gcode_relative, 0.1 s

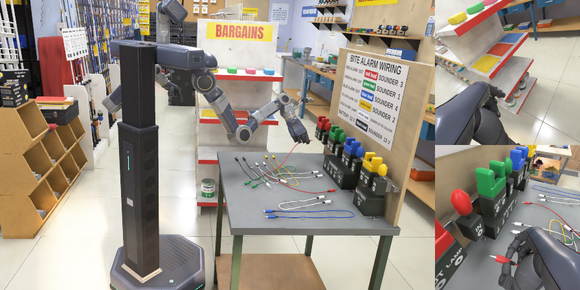R 506 -521 105, 47 -21 -86, -62 -77 -15, 0, tips 18 36 106, 19 57 108, 6 46 62, -10 44 55, -22 42 50. L 375 287 181, 4 -26 -97, -98 -17 0, 72, tips 15 12 123, 15 -106 124, 6 -44 74, -10 -40 66, -21 -39 59. Base. Camera -1055 -1277 661, 72 61 -33, 66 -75 5

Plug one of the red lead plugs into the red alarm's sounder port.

T1 G91 G1 X14.3 Y10.9 Z3.7 A0.5 B-0.3 C-1.7 S0.5
T2 G91 G1 X0.0 Y0.3 Z0.0
